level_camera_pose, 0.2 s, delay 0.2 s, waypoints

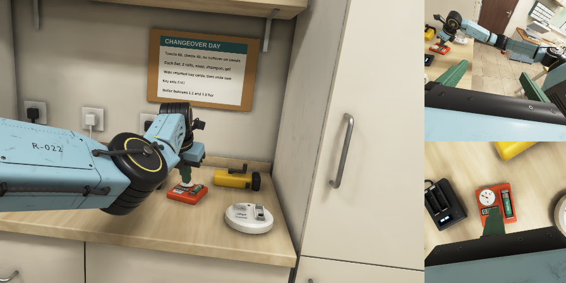R -40 329 803, 15 90 40, 94 -1 -34, 0. L -482 47 610, 89 31 -33, -29 -17 -94, 110. Camera 390, 3 26 97, 100 -10 0
R490582451515590540594499466000 L380512403589531467471483406110

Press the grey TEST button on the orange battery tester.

R486587450516590541594499465000
